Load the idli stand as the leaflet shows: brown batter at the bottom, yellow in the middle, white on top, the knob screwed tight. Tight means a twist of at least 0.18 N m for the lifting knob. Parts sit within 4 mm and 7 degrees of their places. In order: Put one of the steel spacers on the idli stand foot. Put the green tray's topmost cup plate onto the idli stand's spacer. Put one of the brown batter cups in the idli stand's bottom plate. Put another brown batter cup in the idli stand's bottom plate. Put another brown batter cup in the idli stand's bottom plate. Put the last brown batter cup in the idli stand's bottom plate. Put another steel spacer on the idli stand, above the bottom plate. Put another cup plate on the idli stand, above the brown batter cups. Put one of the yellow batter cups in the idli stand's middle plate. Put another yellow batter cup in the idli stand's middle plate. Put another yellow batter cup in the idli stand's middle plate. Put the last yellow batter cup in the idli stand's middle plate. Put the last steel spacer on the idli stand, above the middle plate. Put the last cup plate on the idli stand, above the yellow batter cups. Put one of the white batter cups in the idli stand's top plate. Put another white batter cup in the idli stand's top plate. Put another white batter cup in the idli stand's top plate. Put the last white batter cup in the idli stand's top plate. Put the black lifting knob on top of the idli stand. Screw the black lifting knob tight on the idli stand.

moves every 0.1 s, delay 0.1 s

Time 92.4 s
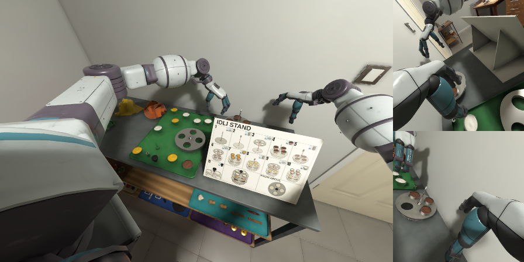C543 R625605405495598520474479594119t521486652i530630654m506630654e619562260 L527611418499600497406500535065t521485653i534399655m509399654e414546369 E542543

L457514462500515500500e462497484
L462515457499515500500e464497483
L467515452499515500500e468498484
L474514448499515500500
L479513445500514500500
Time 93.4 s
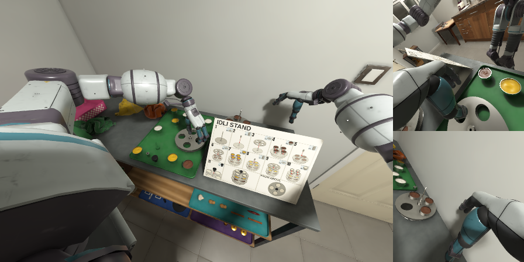C543 R625605405494598520474479594119t521486652i530630654m506630654e619562260 L497624372499600500434499575066t521485653i534399655m509399654e382544354 E542543

L485514448499511500500
L487514455499509500500
L488514462500507500500
L492514473500505500500
L495514484
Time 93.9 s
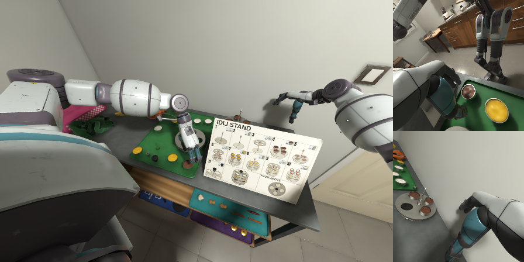C543 R625605405494598520474479594119t521486652i530630654m506630654e619562260 L490630349499600500447499585066t521485653i534399655m509399654e376543349 E542543

L498512493
L499507498
hold
L500500500
hold
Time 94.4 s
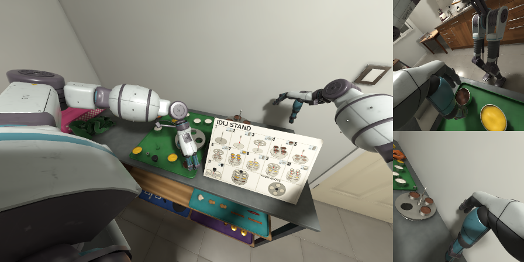C543 R625605405495598520474479594119t521486652i530630654m506630654e619562260 L488635343499600500449499586066t521485653i534399655m509399654e375544348 E542543

hold
hold
L501508499
L502516498
L502518498
L501514500e503501503
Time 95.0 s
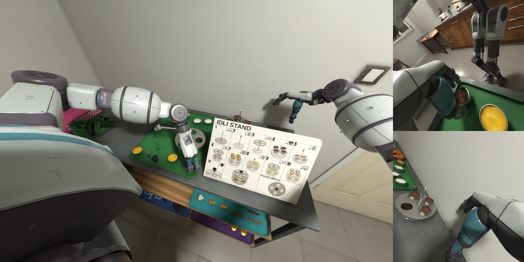C543 R625605405495598520474479594119t521486652i530630654m506630654e619562260 L488639343499600500449499586066t521485653i534399655m509399654e376545349 E542543

L500508501e502498502
hold
hold
hold
hold
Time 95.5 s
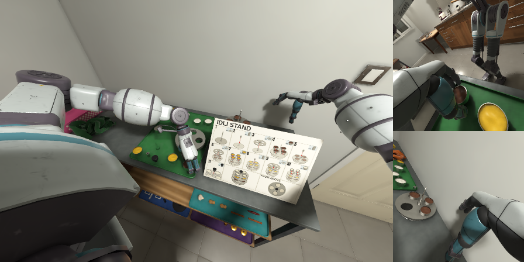C543 R625605405495598520474479594119t521486652i530630654m506630654e619562260 L488642343499600500449499586066t521485653i534399655m509399654e378545350 E542543

hold
Lt500496500i500503500m500503500
Lt500493500i500507500m500507500
Lt500490500i500510500m500510500
Lt500495500i500506500m500506500
Lt500496500i500502500m500502500
Lt501491499i499503499m500502499
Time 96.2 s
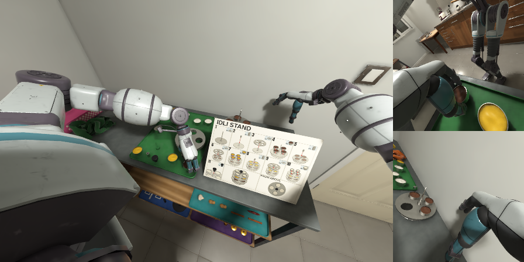C543 R625605405495598520474479594119t521486652i530630654m506630654e619562260 L488642343499600500449499586050t522478653i534407655m509407654e378545350 E542543

Lt501484497i499507498m500505498
hold
L500495502t501484497i499511498m500508498
L501487505i499511499
L503481514500499500500
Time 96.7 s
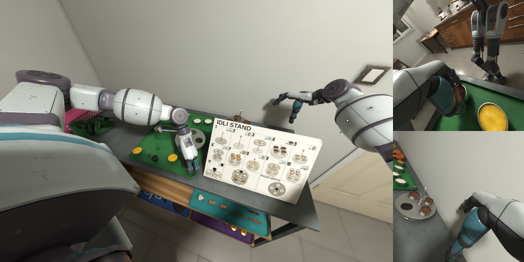C543 R625605405495598520474479594119t521486652i530630654m506630654e619562260 L488641343499600500449499586046t522474653i534407654m509408654e377545350 E542543

L506482527499498500500
L509486540499496500500
L511491550500495500500
L512494556501494500500
L512496558500493500500
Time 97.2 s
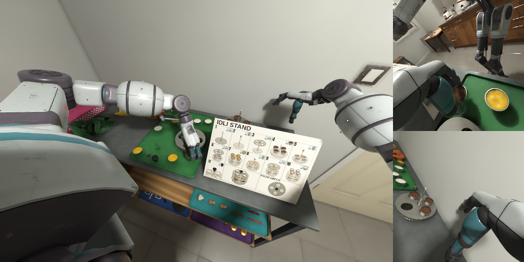C543 R625605405495598520474479594119t521486652i530630654m506630654e619562260 L492634358500600500445500584046t522475653i534408655m509409654e380545352 E542543

L512496559500492500500
L512497558501492500500e522503514
L516497557501492500500e525503515
L520496556501492500500e530504517
L528497551501492500500e535507518
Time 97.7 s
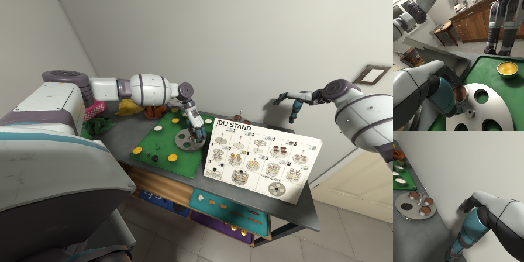C543 R625605405495598520474479594119t521486652i530630654m506630654e619562260 L498632387500600499435501576046t522475653i534408655m509409654e391548359 E542543

L538496545502491500500e539507518
L547496534502491501500e543507518
L554496523501492501500e545506517
L558497513501492500500e544506515
L560497507501492500500e542505512
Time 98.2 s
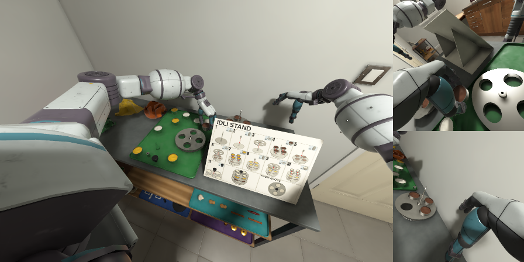C543 R625605405495598520474479594119t521486652i530630654m506630654e619562260 L518630407499600499425500566046t522475653i534408655m509409654e411551368 E542543

L560497504502492500500e542504511
L561497503502492500500e544503510
L559498503501493499500e544503508
L557497502501494499500
L550499502501495499500
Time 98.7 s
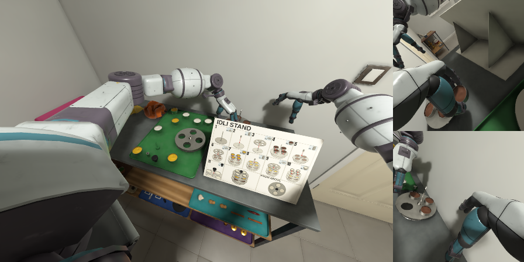C543 R625605405495598520474479594119t521486652i530630654m506630654e619562260 L544629410499600499417500556046t522475653i534408655m509409654e434553373 E542543

L543500501501495500500
L532503501
L522506500501498499500
L512507501501499499500
L505504500
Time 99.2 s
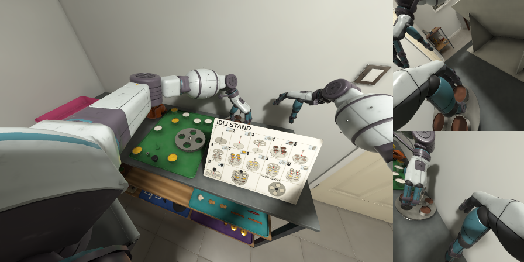C543 R625605405495598520474479594119t521486652i530630654m506630654e619562260 L566630411499600499413500550046t522475653i534408655m509409654e450556374 E542543

hold
L500500500
hold
hold
hold
L501506499
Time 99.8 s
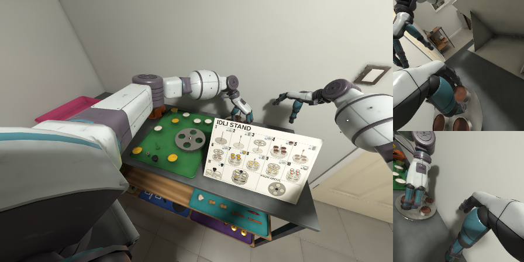C543 R625605405495598520474479594119t521486652i530630654m506630654e619562260 L568631411500600500413500549046t522475653i534408655m509409654e451556374 E542543

L501511498e502502500
L501516498e503504499
L501515500e503505499
L501514500e503506499
L500513499
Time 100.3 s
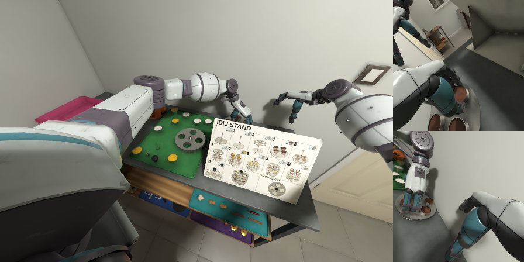C543 R625605405495598520474479594119t521486652i530630654m506630654e619562260 L568636410500600500413500549046t522475653i534408655m509409654e453558374 E542543

L500507499
hold
hold
Lm500506499
hold
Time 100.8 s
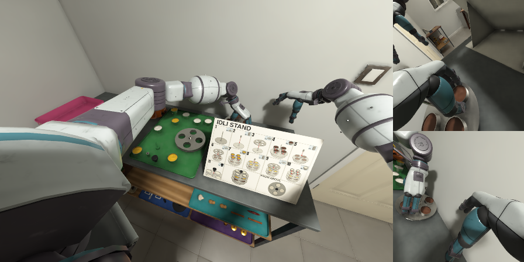C543 R625605405495598520474479594119t521486652i530630654m506630654e619562260 L568639410500600500413500549046t521475653i534408655m509409654e453559373 E542543

Lt500492499i500505500m500503500
Lt500501500i500501500m500500499
L500499500i500499500m500500499
Lm500499500
L500498501t501500500i500499500m500499500
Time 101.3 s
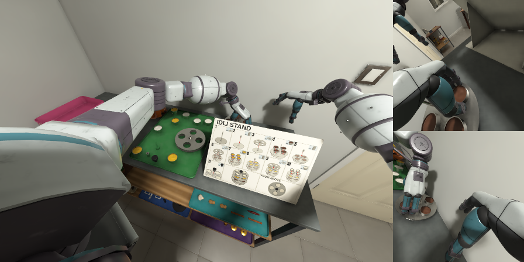C543 R625605405495598520474479594119t521486652i530630654m506630654e619562260 L568639410500600500413500549048t521476653i534407655m509408654e453559373 E542543

L500498501t500501500i500499500m500499500
L496491499500499500500t500505500i500495500m500495500
L489479496t500510500i499491500m500491501
L476473492500496500500t500508500i500493500
L460480487500493500500t500504500i500497499m500496500e446484498
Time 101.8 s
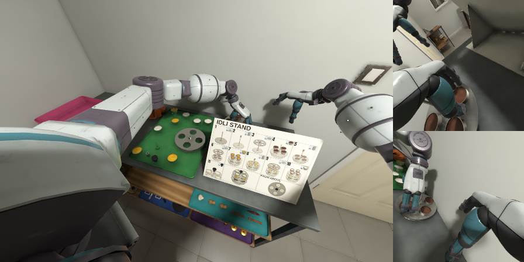C543 R625605405494598520474479594119t521486652i530630654m506630654e619562260 L566635409500600500413500549059t521481653i534401655m509403654e449557373 E542543

L447491483500490500500i500501500e434486494
L443496482499489500500i500501500e431487490
L443498481499488500500e433489486
L445499481499487500500e435489482
L445497481499487499500e436488478
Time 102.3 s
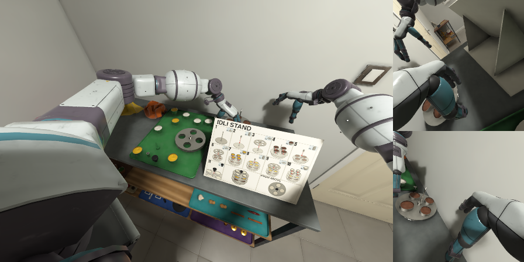C543 R625605405495598520474479594119t521486652i530630654m506630654e619562260 L543629402499600501406499533066t521485653i534399655m509399654e419550370 E542543

L444499481499487500500e438487475
L443499481499486500500
L444497482499486500500
L444498481499485500500
L444498481499485500500
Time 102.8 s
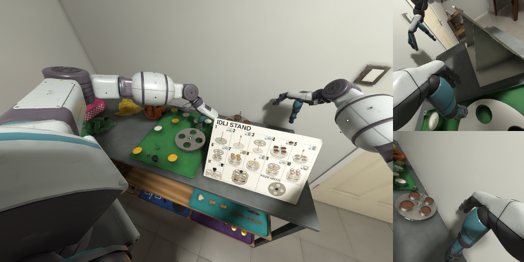C543 R625605405495598520474479594119t521486652i530630654m506630654e619562260 L515628393500600501400500510066t521485653i534399655m509399654e388544357 E542543

L444499481499485500500
L444498481500486500500
L445498481500486500500
L444498481499486500500
L444498482499485500500e462485451
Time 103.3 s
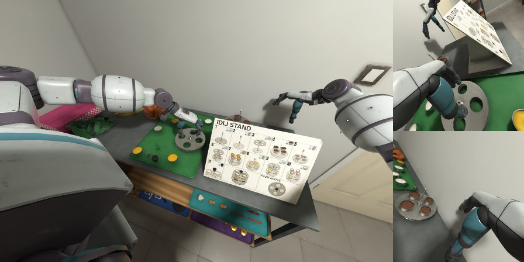C543 R625605405494598520474479594119t521486652i530630654m506630654e619562260 L487627383500600501401500484066t521485653i534399655m509399654e363537337 E542543

L444499482499486501500e464485449
L445498482500486500500e467486446
L444499481500487501500
L444498481500487500500
L444498480499488500500e477481443
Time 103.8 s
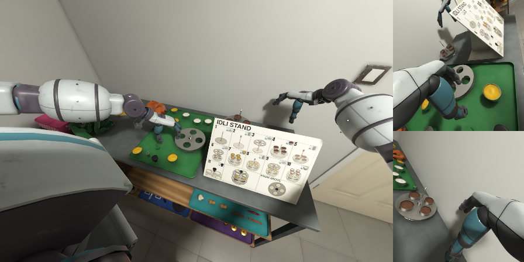C543 R625605405494598520474479594119t521486652i530630654m506630654e619562260 L459626374500600501408500460066t521485653i534399655m509399654e345528310 E542543

L446500482499489500500e481484445
L450502484500490501500e485486450
L457509486500492501500e491489462
L469517490500495500500e495494478
L482522494499497500500e499499494
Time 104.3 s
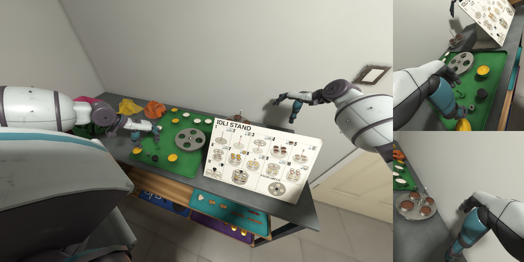C543 R625605405495598520474479594119t521486652i530630654m506630654e619562260 L433627366500600501417500444066t521485653i534399655m509399654e336520284 E542543

L492521498e501502504
L498515500
L500507501
hold
hold
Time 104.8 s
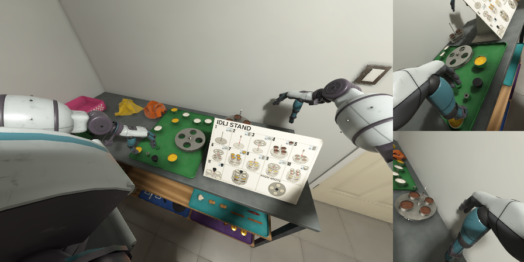C543 R625605405495598520474479594119t521486652i530630654m506630654e619562260 L428635364500600500419500442066t521485653i534399655m509399654e336520284 E542543

hold
hold
hold
L501503499t500496500i500503500m500503501
L502506497t500493500i500507500m500506501
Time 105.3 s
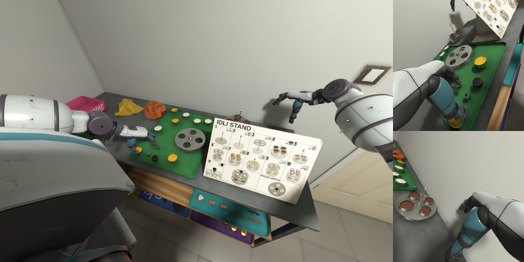C543 R625605405495598520474479594119t521486652i530630654m506630654e619562260 L428635364500600500419500442066t521485653i534399655m509399654e336520284 E542543

L503509496t500490500i500510500m500509500
L503509497t500489500i500511500m500511500
L503509498t500490500i500505500m500507500
L502508498t500498500i500505500m500505500
L502508498t500498500i500504500m500504500
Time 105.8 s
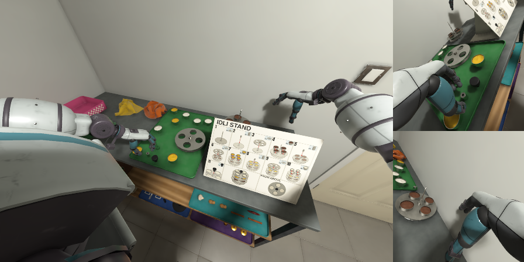C543 R625605405495598520474479594119t521486652i530630654m506630654e619562260 L429639363500600500419500442041t522473653i534411655m509411655e336521286 E542543

L501509498t500501500i500501500m500501500
L501510499t500494499i500503499m500503499
L500509500t500498500i500501500m500501500e500507503
L500509500t500497500i500503500m500502500
L500508500t500493499i499505499m500505499
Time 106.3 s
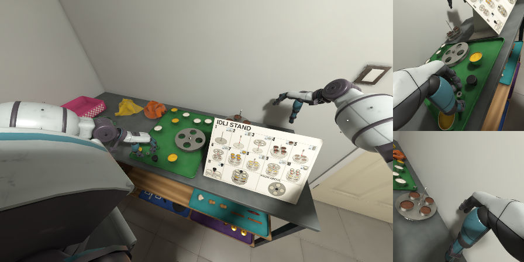C543 R625605405495598520474479594119t521486652i530630654m506630654e619562260 L430643362500600500419500442033t522469653i534415654m509415654e336523288 E542543

L500506500t500501500i500499500m501500500
Lt500502500i500498500m500498500
Lm500496501
hold
Lm500497500
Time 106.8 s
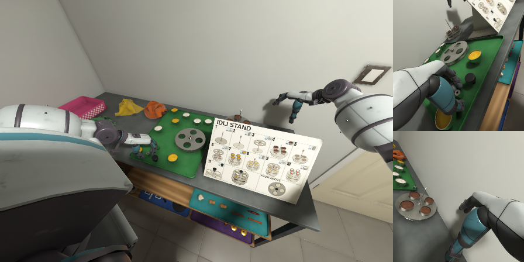C543 R625605405495598520474479594119t521486652i530630654m506630654e619562260 L430646362500600500419500442032t522468653i533415654m509417654e337525289 E542543

Lm500497500
hold
Lm500497501
Lm500497501
L501500502t500498500i500503500m500502500
L501500503t500496500i500504500m500505500
Li500504500m500505500
Lt500497500i500504500m500505500
Lt500497500i500504500m500505500
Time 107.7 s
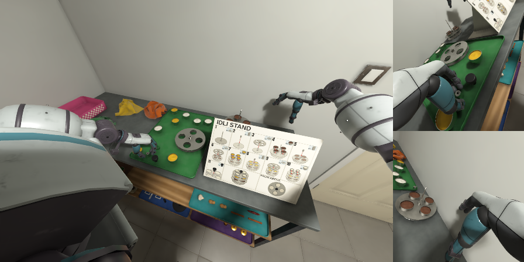C543 R625605405495598520474479594119t521486652i530630654m506630654e619562260 L430645362500600500418500442026t522466653i533419654m509420655e337525290 E542543

Li500504500m500505500
Lt500497500i500504500m500505500
Lt500497500i500504500m500505500
Lt500497500i500504500m500505500
Lt499497500i500505500
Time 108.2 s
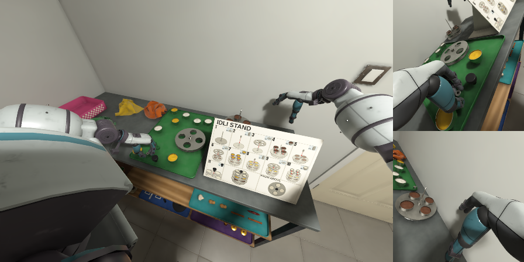C543 R625605405495598520474479594119t521486652i530630654m506630654e619562260 L430646362500600500419500442015t522462653i534425654m509428655e337525290 E542543

Lt499496500
Lt500501500i500501500
L500494500t501494499i499502499m499503499
L500484500t502488496i499505498m499506497
L503472501t502483495i499508497m499508496e498491488
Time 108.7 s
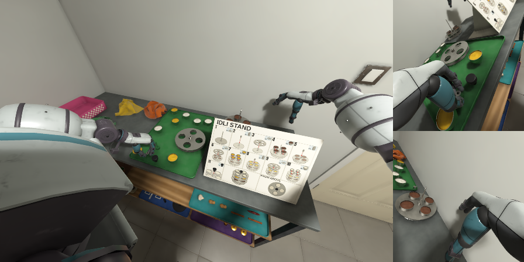C543 R625605405495598520474479594119t521486652i530630654m506630654e619562260 L430644362500600500419500442010t521460653i533428655m509431654e337525289 E542543

L507464502e498492487
L518462507t502486496i498510497e499497496
L531466514500501500500m500505499e503504514
L545475520500502500500e508512533
L552484524i498511496e514517546
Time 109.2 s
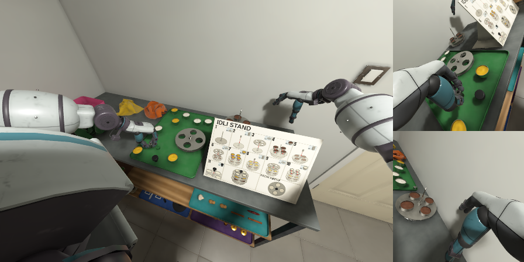C543 R626605405495598520474479594119t521486652i530630654m506630654e619562261 L439628367500600500418500443006t521457652i534428655m509434653e337522288 E542543

L555488526500501500500e518518552
L555489525500502500500e521519553
L555488524t502487496i498509497m500503498e525517553
L555490523500502500500t502488496e527516552
L555490524
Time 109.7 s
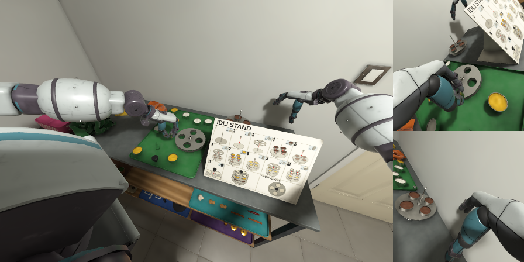C543 R625605405495598520474479594119t521486652i530630654m506630654e619562260 L466621378500600499417499445006t522457652i534428655m509434653e346531312 E542543

L555489525501502500500m499503499
L554490525501502500500
L555490524
L555489524501502499500t502487496i497510496m500504498
L555489524501502500500
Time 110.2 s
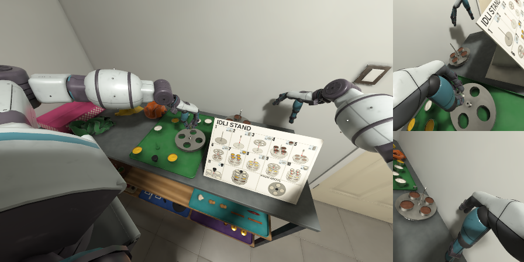C543 R625605405495598520474479594119t521486652i530630654m506630654e619562260 L493616390499600499415499447006t522457652i534428655m508434654e363537337 E542543

L555489524501502500500
L555490524e546505536
L555490525501502499500t502486495i498511496e547502533
L555489525
L555490524500502500500t502486496
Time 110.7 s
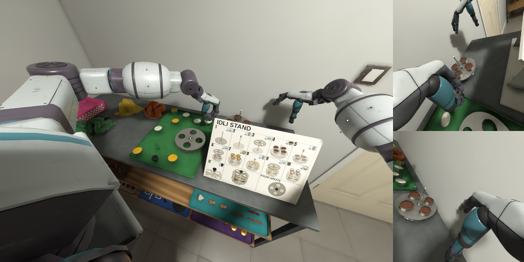C543 R625605405495598520474479594119t521486652i530630654m506630654e619562260 L518612401500600500414500450006t522457652i533428655m509434653e387540357 E542543

L554489524
L555489524501501500500e553500523
L554490524501501500500e553499520
L553489524501502499500e552499517
L551491523e551500514
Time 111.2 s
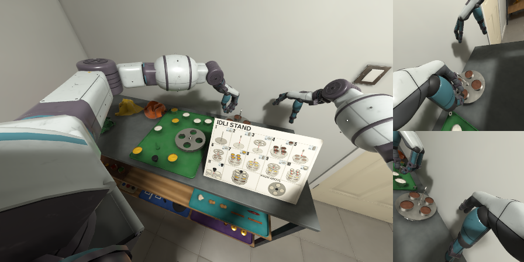C543 R625605405495598520474479594119t521486652i530630654m506630654e619562260 L549606415499600499412499452006t522457652i533428655m509434653e414542369 E542543

L546492520
L539495517501501500500
L529499514m500502499
L519504509
L509506505
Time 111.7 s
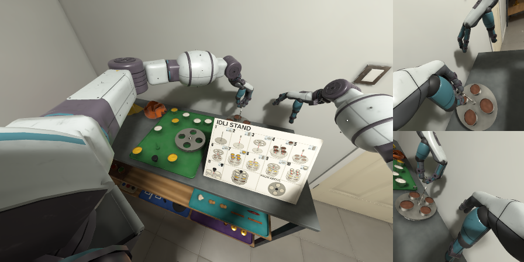C543 R625605405495598520474479594119t521486652i530630654m506630654e619562260 L569604423499600499411499454006t522457652i533428655m509434653e436542375 E542543

L503504502
hold
L500500500
hold
hold
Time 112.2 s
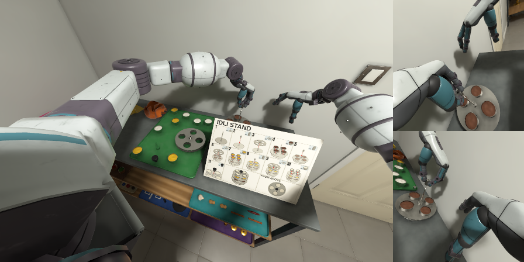C543 R625605405495598520474479594119t521486652i530630654m506630654e619562260 L570605424500600500411499454006t522457652i533428655m509434653e439543375 E542543

hold
L500499500
L500501500
L500503500
L500506500
L501506500
L501507500
